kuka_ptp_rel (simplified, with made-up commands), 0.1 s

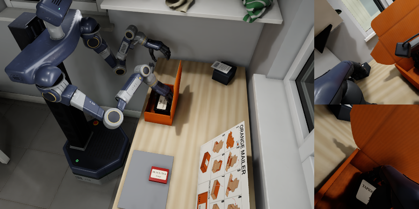R joints 1 66 -71 80 28 -89 68, 542 65 847, 0 0 -100, 100 1 0, 81, tips 15 0 126, 21 95 126, 4 97 125, -13 97 122, -28 94 107. L joints 35 30 -15 127 27 -94 -4, 486 264 976, 42 -4 -91, -90 8 -42, 72, tips 15 -3 124, 21 -91 125, 4 -91 126, -13 -91 121, -27 -89 109. Torso joints 485. Base. Camera 723 -834 1872, -15 63 -76, 97 22 -1

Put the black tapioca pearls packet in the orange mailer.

R: GRIP(66.4)
R: SET_thumb({thumb_x 0.7, thumb_y -7.0, thumb_z -0.5})
R: SET_index({index_x 0.1, index_y 4.2, index_z -0.5})
R: SET_middle({middle_x 0.0, middle_y 1.7, middle_z -0.1})
R: SET_ring({ring_x -0.1, ring_y 1.2, ring_z -0.2})
L: GRIP(72.9)
